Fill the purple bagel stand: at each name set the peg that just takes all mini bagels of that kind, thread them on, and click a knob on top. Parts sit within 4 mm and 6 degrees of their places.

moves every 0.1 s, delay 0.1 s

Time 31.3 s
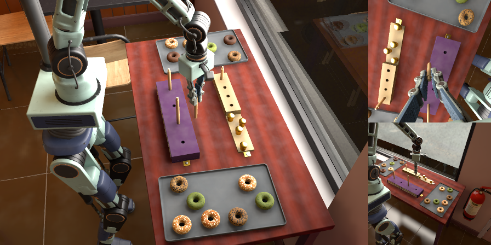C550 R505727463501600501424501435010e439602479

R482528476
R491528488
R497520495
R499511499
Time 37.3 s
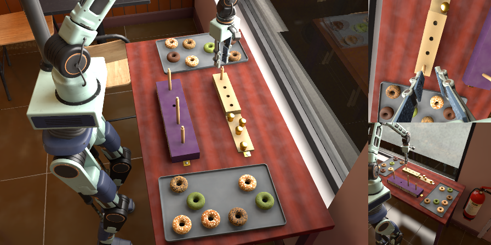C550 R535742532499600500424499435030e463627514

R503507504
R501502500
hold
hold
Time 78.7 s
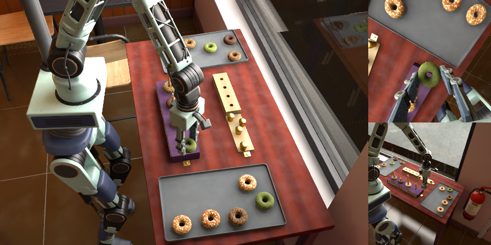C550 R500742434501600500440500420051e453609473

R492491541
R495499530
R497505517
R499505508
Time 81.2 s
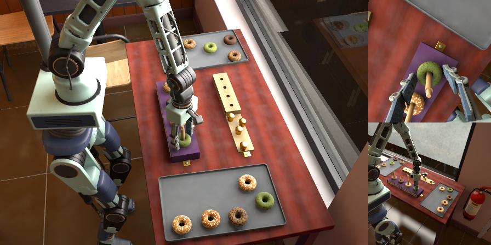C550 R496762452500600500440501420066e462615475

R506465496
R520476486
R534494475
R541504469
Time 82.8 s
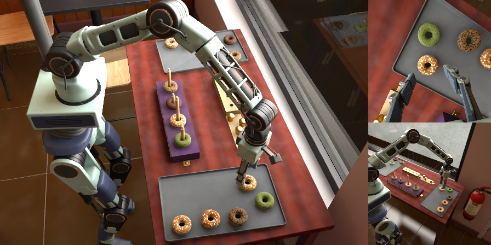C550 R548761413499600501440500420070e488646458

hold
hold
hold
R500505501
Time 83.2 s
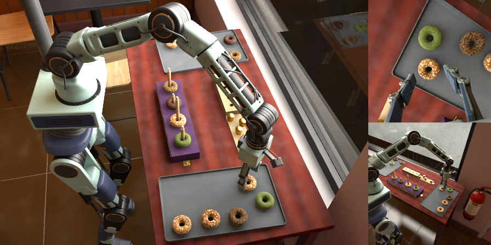C550 R549763413500600500440500420070e489648457

R501511501
R501517501
R501519500
R500518500
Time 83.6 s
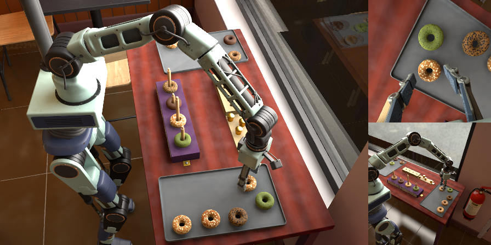C550 R550767413500600500440500420070e490650457

R500513500
R499506500
hold
hold
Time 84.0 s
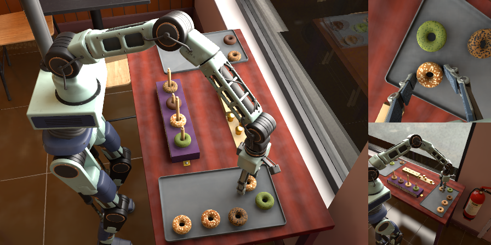C550 R549773413500600500440500420070e491654456

R500500500500500500480
hold
hold
hold
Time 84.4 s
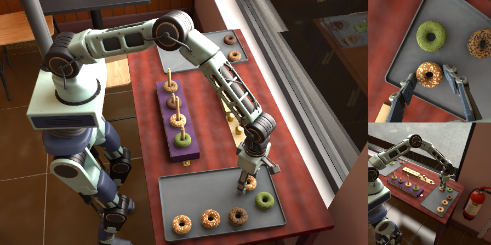C550 R549773413500600500440500420061e491653456

hold
hold
hold
hold
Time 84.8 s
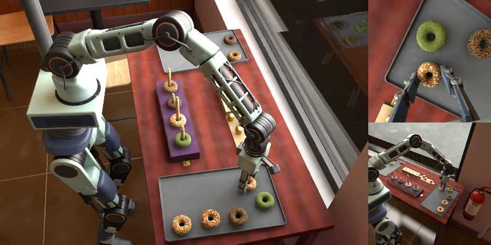C550 R549772413500600500440500420052e491653456

hold
hold
hold
R500491500
R499480501
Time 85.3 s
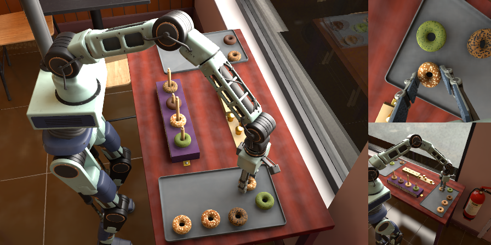C550 R549772413500600500440500420051e491653456

R494468507
R487462515
R478465525
R469472533e477461528
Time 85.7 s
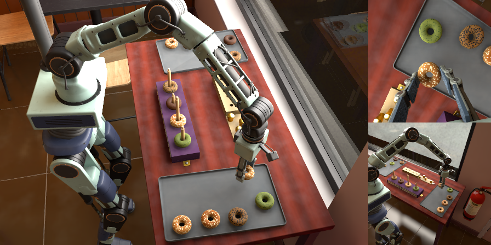C550 R546758417501600500440501420051e486643459

R465475537
R465476537
R466477536
R466477536
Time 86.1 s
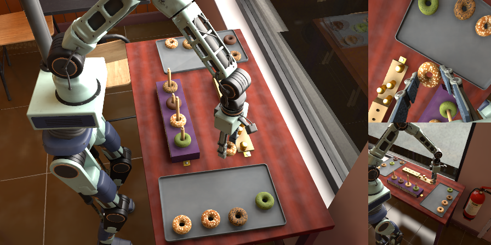C550 R531748433501600500440501420051e475626471

R465476538
R465476538
R465476538
R466476537
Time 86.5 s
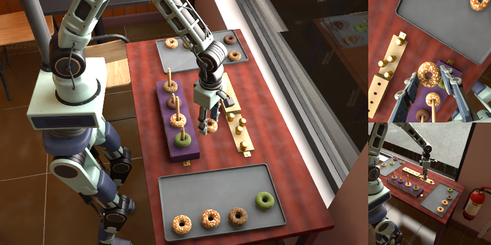C550 R516737450501600500440501420051e458612479

R466477537
R465478537
R466483536
R468489534
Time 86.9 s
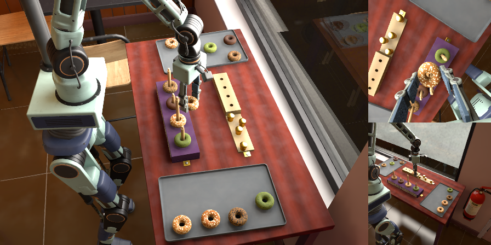C550 R501728466501600500440501420051e437602482

R476497526500500501500
R485502517
R494502508
hold
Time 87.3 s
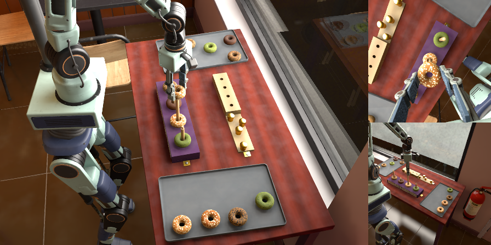C550 R491727476501600500440500420051e425599479

R500500500
hold
R500501500
R500507499
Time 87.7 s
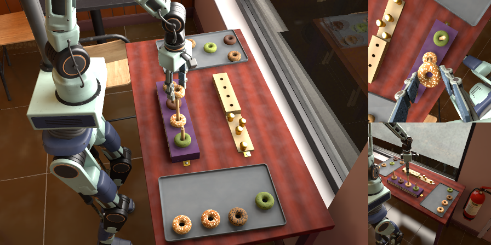C550 R491727476500600500440500420051e425599479

R500515498
R500521498
R500524499
R500530500
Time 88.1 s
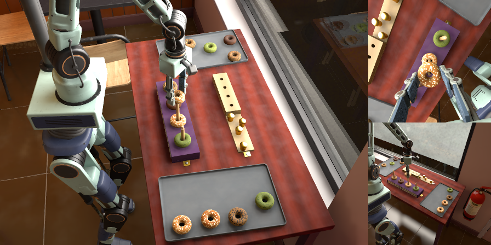C550 R491734475500600500440500420051e430600481

R500536500
R500540499
R499539499
R499531500
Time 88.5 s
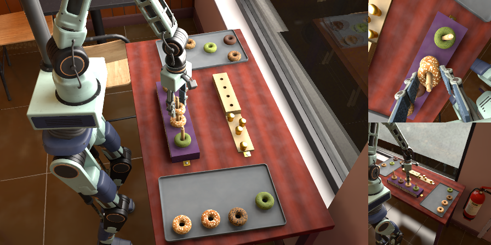C550 R491750475500600500440500420051e443605486

R500519500500500500515
R500509500
hold
R500500500
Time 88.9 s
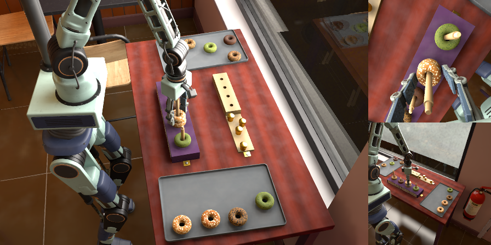C550 R491758475500600500440500420066e453610487

hold
hold
R500491500
R501481500500500500504
R501469497
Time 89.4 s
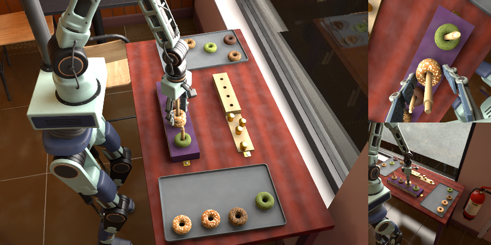C550 R492756475500600500440500420066e451609487

R503460491
R505459480500502500500
R509464469500503500500
R512477459500503500500e497497491
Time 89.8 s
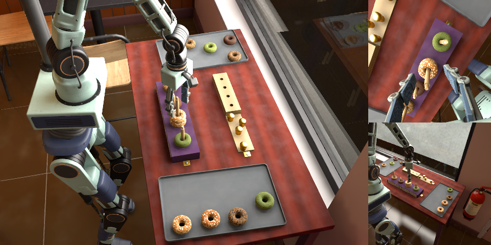C550 R493740471501600500439501420070e438603483

R513489454499503501500
R513503453499503501500
R514512450500503500500
R514516450500503500500
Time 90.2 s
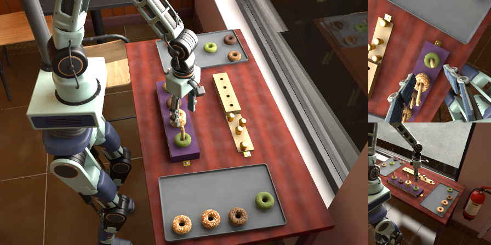C550 R498735452500600500436500423070e442604480

R514516450499503500500
R514515452499503499500
R514516451499503499500
R513515451499503500500
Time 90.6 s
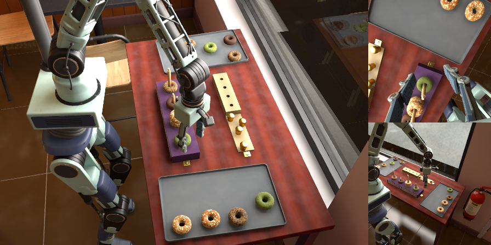C550 R504741430500600500433500426070e457611472

R514515451500503500500
R514516450500503499500
R514516450499503499500
R514516451499503499500
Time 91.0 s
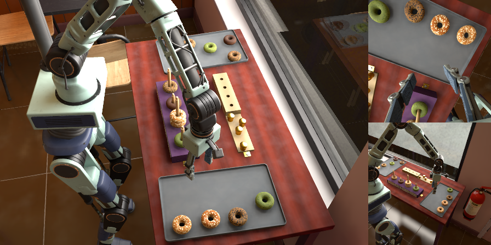C550 R510748409499600501429500429070e469621460

R514517453499503499500e519529472
R512520457e517531473
R511522464499502499500
R507520476
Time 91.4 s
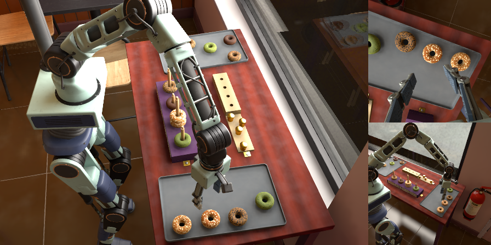C550 R515756388499600501427500432070e477634447

R503516489
R501509497
hold
R500500500500500500500
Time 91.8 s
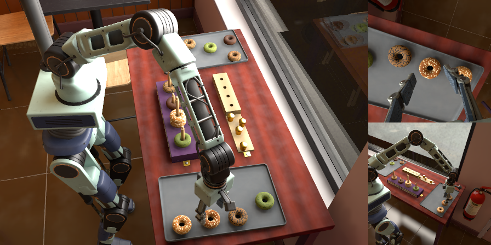C550 R517763382500600500426500433070e479641441

hold
hold
R500505499
R500510499
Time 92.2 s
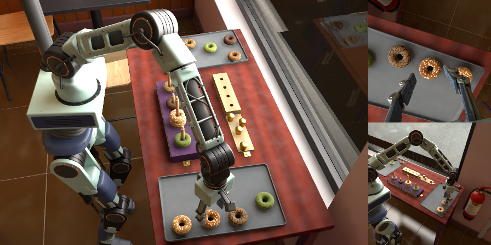C550 R517763381500600500426500433070e480641441

R500517499
R500520500
R500517500
R500512500
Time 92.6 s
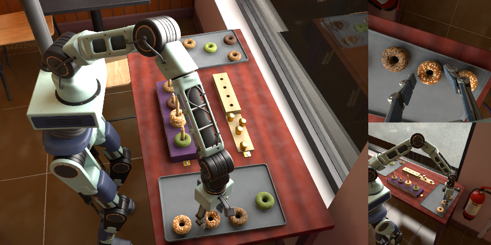C550 R517770381500600500426500433070e481645439

R500506500
hold
hold
R499500500500500500481
hold
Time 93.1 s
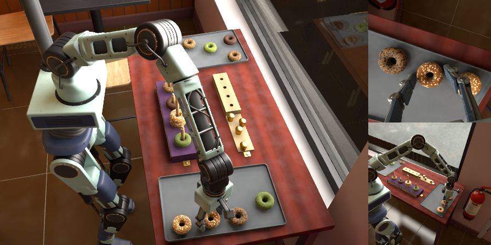C550 R517773381500600500426500433070e482647438

R500500500
hold
hold
hold
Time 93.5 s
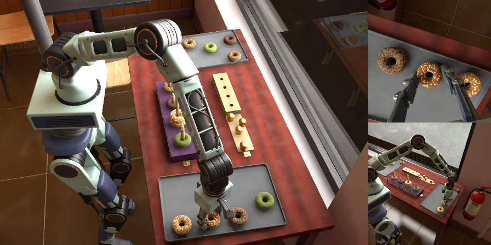C550 R517773381500600500426500433054e482647438

hold
hold
hold
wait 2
R500491500
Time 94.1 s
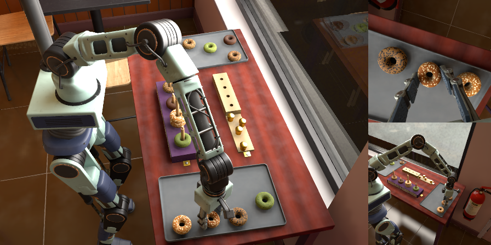C550 R517773381500600500426500433051e482647438

R500481501
R498468509
R494463520
R491466533
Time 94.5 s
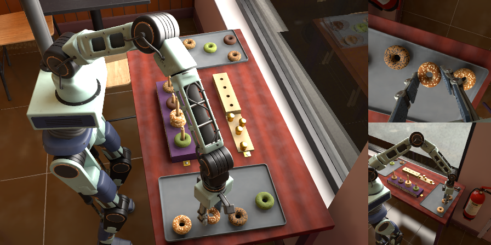C550 R517765383500600500426500433051e480641441

R488474544
R486479549e484469537
R486480550e482471537
R486479551
